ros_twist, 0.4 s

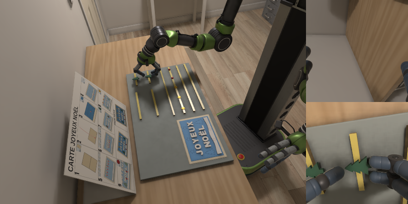R 559 -309 26, 2 -1 -100, -93 36 -2, 32, tips 0 -25 130, 12 24 130, -12 23 131. L 492 370 144, 94 -5 -34, -34 2 -94, 126, tips 0 75 145, 12 -74 147, -12 -74 147. Base. Camera 869 469 776, -25 -61 -76, -88 47 -9

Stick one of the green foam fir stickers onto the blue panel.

right_twist: {linear: {x: 0.000, y: 0.000, z: -0.004}, angular: {x: 0.00, y: 0.00, z: 0.00}}
right_gripper: {position: 0.024}
right_thumb: {thumb_x: 0.000, thumb_y: 0.014, thumb_z: 0.000}
right_index: {index_x: 0.000, index_y: -0.013, index_z: 0.000}
right_middle: {middle_x: 0.000, middle_y: -0.013, middle_z: 0.000}
left_twist: {linear: {x: 0.000, y: 0.000, z: 0.000}, angular: {x: 0.00, y: 0.00, z: 0.00}}
left_gripper: {position: 0.126}
left_thumb: {thumb_x: 0.000, thumb_y: 0.000, thumb_z: 0.000}
left_index: {index_x: 0.000, index_y: 0.000, index_z: 0.000}
left_middle: {middle_x: 0.000, middle_y: 0.000, middle_z: 0.000}
cmd_vel: {linear: {x: 0.000, y: 0.000}, angular: {z: 0.000}}
